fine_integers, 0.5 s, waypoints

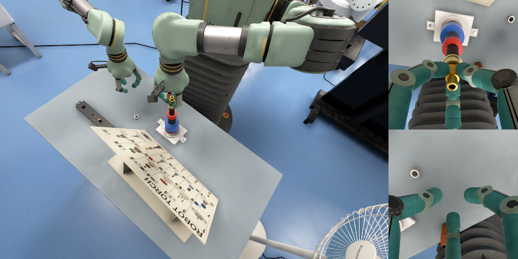R 393 -258 129, 0 0 -100, -99 -13 0, 30, tips 0 -23 146, 20 12 147, -19 11 147. L 444 -40 245, 0 0 -100, 40 -91 0, 11, tips 0 12 146, 12 -7 146, -13 -8 145. Base. Camera 746 103 744, -43 -6 -90, -39 91 12
39304,-25836,12913,23637,-20693,22,2960,0,-2307,14615,1985,1160,14659,-1944,1100,14662,44402,-4014,24460,-30723,-6491,-24,1086,0,1200,14600,1164,-681,14566,-1269,-762,14540,0,0,0

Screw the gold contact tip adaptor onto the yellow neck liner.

39305,-25753,12934,23616,-20666,69,2944,0,-2293,14612,1947,1120,14676,-1970,1126,14674,44184,-3973,24424,-28277,13635,-19,0,-100,62,13977,-370,362,13565,500,91,13480,0,10,4
